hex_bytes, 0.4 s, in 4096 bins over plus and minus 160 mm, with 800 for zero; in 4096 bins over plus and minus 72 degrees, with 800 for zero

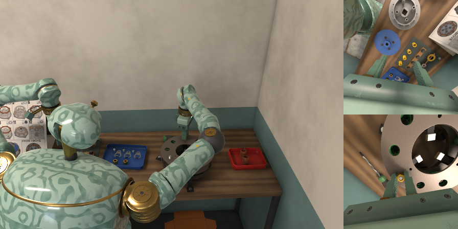R 76 882 1173, 0 100 0, -33 0 -94, 18. L -435 786 1026, 0 100 0, -41 0 91, 66. Base. Camera 991, 1 55 84, 100 -2 0

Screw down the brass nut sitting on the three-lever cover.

7FF8008007FF80D885FF8800800800800800800655800800800
